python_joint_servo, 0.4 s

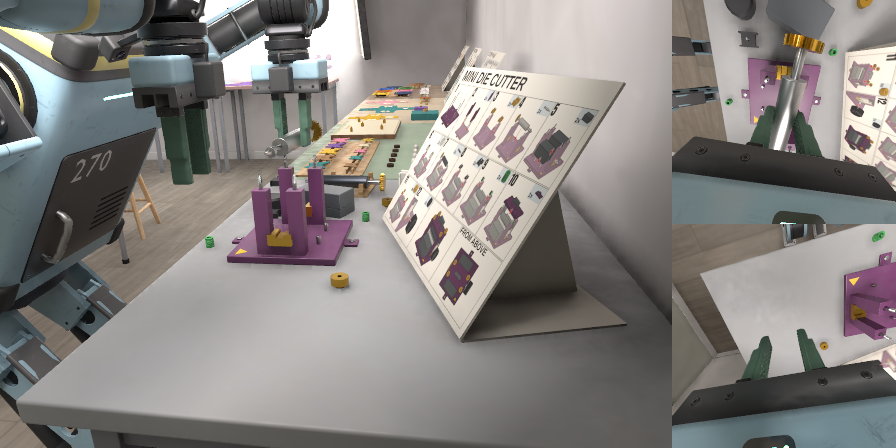R joints 147 58 -92 131 113 -96 75, 369 -233 187, 0 0 -100, 1 100 0, 37. L joints 150 22 -101 112 114 -81 -13, 415 48 170, 0 0 -100, 99 -13 0, 28. Torso joints 335. Base. Camera 631 -763 311, -18 93 -33, 98 17 -4
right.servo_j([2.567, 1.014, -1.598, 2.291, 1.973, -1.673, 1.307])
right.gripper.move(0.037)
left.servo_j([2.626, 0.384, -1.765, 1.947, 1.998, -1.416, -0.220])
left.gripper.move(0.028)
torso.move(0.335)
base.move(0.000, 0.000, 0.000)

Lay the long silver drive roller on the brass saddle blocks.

right.servo_j([2.566, 1.016, -1.598, 2.293, 1.972, -1.672, 1.307])
left.servo_j([2.598, 0.295, -1.800, 1.925, 1.967, -1.347, -0.046])
left.gripper.move(0.016)
